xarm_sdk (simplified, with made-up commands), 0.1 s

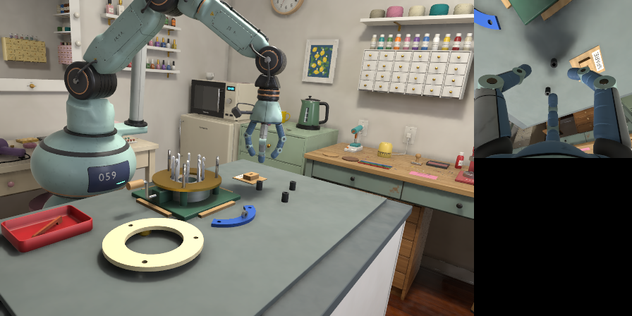R 541 201 120, 1 0 -100, -50 87 0, 61, tips 0 -47 147, 30 17 147, -29 17 147. Base. Camera 1036 -553 334, -59 76 -25, 78 63 7
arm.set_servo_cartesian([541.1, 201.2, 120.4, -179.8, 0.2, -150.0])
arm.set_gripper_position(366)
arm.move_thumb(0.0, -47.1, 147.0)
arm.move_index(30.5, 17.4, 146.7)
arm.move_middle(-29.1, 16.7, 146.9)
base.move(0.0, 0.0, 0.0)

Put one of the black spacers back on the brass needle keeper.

arm.set_servo_cartesian([541.1, 201.2, 103.4, -179.7, 0.3, -150.1])
arm.set_gripper_position(272)
arm.move_thumb(0.0, -35.1, 147.0)
arm.move_index(25.5, 15.4, 146.7)
arm.move_middle(-24.1, 13.7, 146.9)
base.move(-0.1, 0.0, 0.0)
